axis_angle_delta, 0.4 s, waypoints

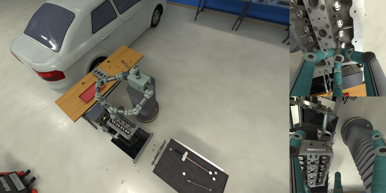R 508 -232 1031, -12 8 -99, -96 25 14, 142, tips 0 -82 146, 71 41 147, -71 41 147. L 606 -2 1007, 18 1 -98, 93 34 17, 17, tips 0 18 146, 13 -8 146, -13 -8 145. Base. Camera 748 730 2515, -36 -34 -87, -57 82 -9

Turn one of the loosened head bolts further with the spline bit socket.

right position: -0.1 0.1 0.0; rotation: -0.99 -0.16 0.03 0.1; index: -0.1 0.0 0.0
left position: -0.2 -6.1 2.2; rotation: 0.06 0.22 -0.97 0.1; gripper: 0.1; thumb: 0.0 -1.9 -0.9; index: -1.8 1.4 -1.3; middle: 1.8 1.3 -1.2
base: 0.0 0.0 0.0
